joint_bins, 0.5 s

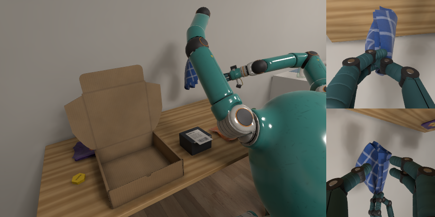R joints 135 69 -77 130 48 -45 -17, 522 48 1068, 64 70 -32, -74 68 -1, 30, tips 0 -24 145, 12 23 147, -12 23 147. L joints 170 45 -110 50 -62 98 126, 618 136 1195, 37 7 -93, -4 100 6, 0, tips 0 -5 142, 12 3 144, -12 -6 146. Torso joints 324. Base. Camera -398 628 1362, 89 -25 -39, -30 -95 -9

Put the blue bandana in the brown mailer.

149 136 66 83 206 251 21 61 128 128 128 128 128 128 128 128 128 128 128 128 128 128 128 128 0 128 128 128 128 128 128 128 128 128 128 128 128 128
